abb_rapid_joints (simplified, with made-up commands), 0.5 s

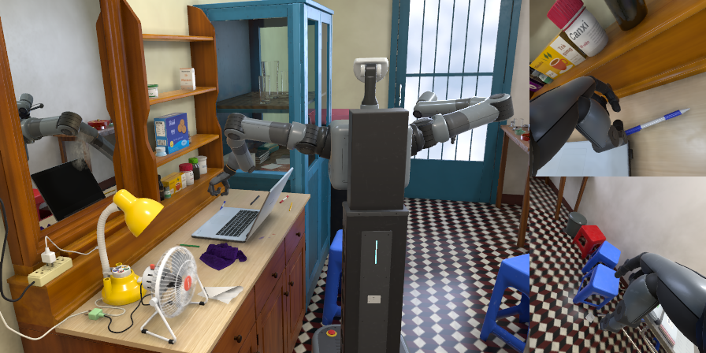R joints 89 110 -83 135 76 -103 122, 445 -425 309, -1 0 -100, 15 -99 0, 52, tips 16 -1 124, 28 93 125, 6 43 74, -13 41 66. L joints 51 101 -91 101 59 -66 128, 426 644 64, 0 -1 -100, 14 -99 1, 6, tips 18 -30 107, 25 -60 107, 6 -44 74, -13 -40 66. Torso joints 618. Base. Camera -1584 302 741, 96 5 -28, 5 -100 -3
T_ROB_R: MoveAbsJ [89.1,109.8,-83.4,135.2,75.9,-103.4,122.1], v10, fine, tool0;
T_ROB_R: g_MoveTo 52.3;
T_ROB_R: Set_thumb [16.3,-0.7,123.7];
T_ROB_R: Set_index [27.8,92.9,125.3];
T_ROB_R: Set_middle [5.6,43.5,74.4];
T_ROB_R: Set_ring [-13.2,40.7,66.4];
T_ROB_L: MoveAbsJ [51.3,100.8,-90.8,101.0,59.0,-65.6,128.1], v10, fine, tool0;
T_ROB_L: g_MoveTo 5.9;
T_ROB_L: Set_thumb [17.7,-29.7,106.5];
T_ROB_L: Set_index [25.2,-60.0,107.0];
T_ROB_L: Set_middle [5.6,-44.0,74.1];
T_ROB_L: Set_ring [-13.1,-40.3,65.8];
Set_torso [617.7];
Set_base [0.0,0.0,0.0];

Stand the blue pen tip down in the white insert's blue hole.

T_ROB_R: MoveAbsJ [88.9,109.7,-83.5,135.2,75.7,-103.3,122.3], v10, fine, tool0;
T_ROB_R: g_MoveTo 52.4;
T_ROB_R: Set_thumb [16.4,-0.5,123.7];
T_ROB_R: Set_index [27.6,93.3,125.2];
T_ROB_R: Set_middle [5.6,43.5,74.5];
T_ROB_R: Set_ring [-13.3,40.6,65.8];
T_ROB_L: MoveAbsJ [51.6,88.6,-93.4,89.7,62.5,-67.6,135.9], v150, fine, tool0;
T_ROB_L: g_MoveTo 8.9;
T_ROB_L: Set_thumb [17.4,-28.3,107.4];
T_ROB_L: Set_index [25.4,-63.9,108.4];
T_ROB_L: Set_middle [5.6,-43.2,74.8];
T_ROB_L: Set_ring [-13.1,-40.2,67.7];
Set_torso [619.0];
